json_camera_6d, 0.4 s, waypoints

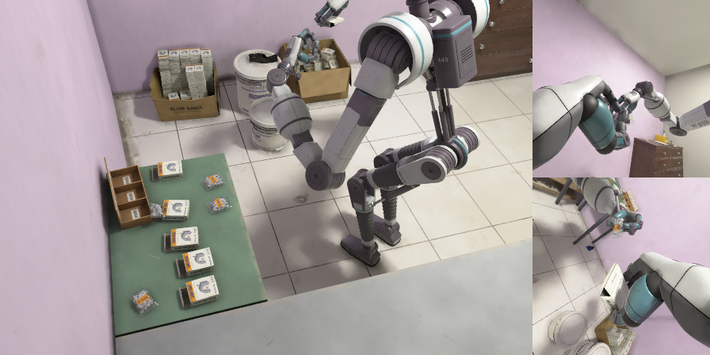R 278 -716 2046, -29 37 88, -75 48 -45, 62, tips 22 18 153, 29 101 154, 6 101 154. L 208 -558 1907, 81 -28 52, 20 96 19, 14, tips 24 -34 133, 26 -82 134, 8 -54 91. Base. Camera 2036, 3 -67 -74
{"right": {"position": [0.278, -0.716, 2.046], "rotation": [0.590, 0.796, -0.136, -0.752, 0.481, -0.450], "gripper": 0.062, "thumb": [0.022, 0.018, 0.153], "index": [0.029, 0.101, 0.154], "middle": [0.006, 0.101, 0.154]}, "left": {"position": [0.208, -0.558, 1.907], "rotation": [0.555, 0.052, -0.830, 0.201, 0.960, 0.195], "gripper": 0.014, "thumb": [0.024, -0.034, 0.133], "index": [0.026, -0.082, 0.134], "middle": [0.008, -0.054, 0.091]}, "base": [0.000, 0.000, 0.000]}

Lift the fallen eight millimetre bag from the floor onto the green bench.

{"right": {"position": [0.278, -0.716, 2.046], "rotation": [0.590, 0.796, -0.136, -0.752, 0.481, -0.450], "gripper": 0.047, "thumb": [0.023, 0.031, 0.152], "index": [0.029, 0.094, 0.154], "middle": [0.006, 0.095, 0.153]}, "left": {"position": [0.140, -0.539, 1.884], "rotation": [0.716, 0.206, -0.667, -0.187, 0.977, 0.101], "gripper": 0.013, "thumb": [0.024, -0.034, 0.133], "index": [0.026, -0.081, 0.134], "middle": [0.008, -0.054, 0.092]}, "base": [0.000, 0.000, 0.000]}
